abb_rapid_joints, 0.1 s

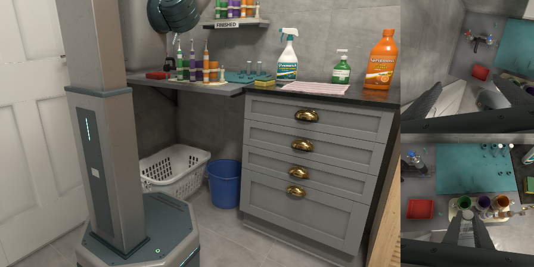R joints 129 3 -90 122 -75 87 128, 411 63 1127, 41 -9 -91, -20 -98 0, 25. L joints 158 28 -128 94 130 -103 69, 497 264 1334, 7 31 -95, 42 -87 -25, 128. Torso joints 665. Base. Camera -654 -836 1093, 76 55 -35, 58 -81 -1
T_ROB_R: MoveAbsJ [128.9,2.5,-90.4,121.7,-75.3,87.1,128.5], vmax, fine, tool0;
T_ROB_R: g_MoveTo 25.5;
T_ROB_L: MoveAbsJ [158.4,27.7,-127.7,94.4,130.2,-103.1,69.4], vmax, fine, tool0;
T_ROB_L: g_MoveTo 128.0;
Set_torso [665.0];
Set_base [0.0,0.0,0.0];

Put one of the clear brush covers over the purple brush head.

T_ROB_R: MoveAbsJ [128.4,2.3,-90.9,122.4,-76.1,86.6,129.3], vmax, fine, tool0;
T_ROB_R: g_MoveTo 22.5;
Set_base [0.1,0.0,0.0];
